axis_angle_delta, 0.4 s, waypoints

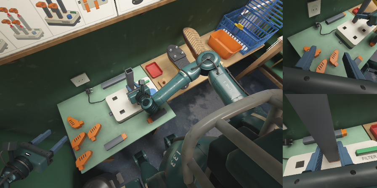R 515 25 131, 88 5 -48, 6 -100 0, 34. L 382 405 244, 55 -56 -61, -71 -70 0, 64. Base. Camera 169 149 797, 37 -21 -90, -45 -89 2

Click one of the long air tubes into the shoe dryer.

right position: 0.0 0.1 0.3; rotation: -0.24 0.96 0.12 0.8; gripper: 2.0
left position: 0.0 0.0 0.1; rotation: 0.80 0.25 0.55 0.2
base: 0.0 0.0 0.0
